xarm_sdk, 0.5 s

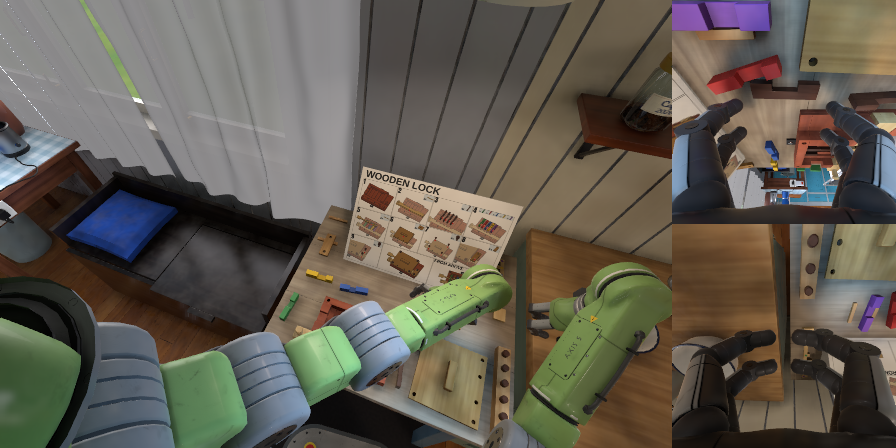R 457 -385 981, 16 -7 -99, 14 99 -5, 15, tips 18 -15 131, 18 16 130, -18 15 130, -18 -16 131. L 472 -107 868, 6 39 -92, -99 16 0, 93, tips 19 55 147, 18 -54 147, -18 -54 147, -18 54 147. Base. Camera 107 15 1661, 61 15 -78, 24 -97 0
right.set_servo_cartesian([456.9, -385.3, 981.1, -176.9, 9.4, 172.7])
right.set_gripper_position(100)
right.move_thumb(18.4, -15.2, 130.9)
right.move_index(18.4, 15.6, 130.3)
right.move_middle(-18.4, 15.0, 130.3)
right.move_ring(-18.4, -15.6, 130.8)
left.set_servo_cartesian([471.6, -106.8, 867.9, 180.0, 23.1, -99.4])
left.set_gripper_position(624)
left.move_thumb(18.6, 54.5, 146.5)
left.move_index(18.4, -54.1, 146.9)
left.move_middle(-18.4, -54.0, 146.8)
left.move_ring(-18.4, 54.1, 146.9)
base.move(0.0, 0.0, 0.0)

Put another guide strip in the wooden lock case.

right.set_servo_cartesian([456.9, -385.2, 981.1, -176.9, 9.4, 172.7])
right.move_thumb(18.4, -15.2, 131.0)
right.move_index(18.4, 15.7, 130.2)
right.move_middle(-18.4, 14.4, 130.3)
right.move_ring(-18.4, -15.9, 130.8)
left.set_servo_cartesian([472.7, -101.3, 839.8, 179.9, 22.7, -99.7])
left.set_gripper_position(597)
left.move_thumb(18.6, 49.5, 146.5)
left.move_index(18.4, -52.1, 146.9)
left.move_middle(-18.4, -52.0, 146.8)
left.move_ring(-18.4, 52.1, 146.9)
base.move(-0.1, 0.0, 0.0)
